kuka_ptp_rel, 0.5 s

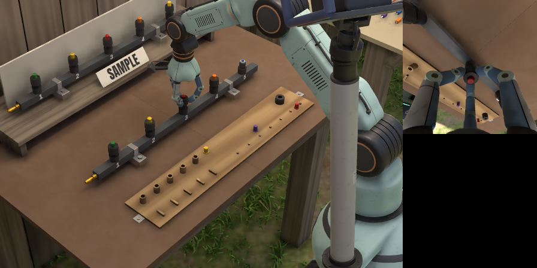R joints 0 36 79 0 55 73, 565 2 899, 0 0 -100, 29 -96 0, 23, tips 0 -18 145, 18 10 146, -17 11 145. Torso joints 236. Base. Camera -495 1148 2109, 49 -57 -65, -75 -66 2

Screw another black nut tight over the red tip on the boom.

PTP_REL {A1 0.12, A2 0.22, A3 -0.19, A4 0.13, A5 -0.20, A6 54.33}
GRIP(8.2)
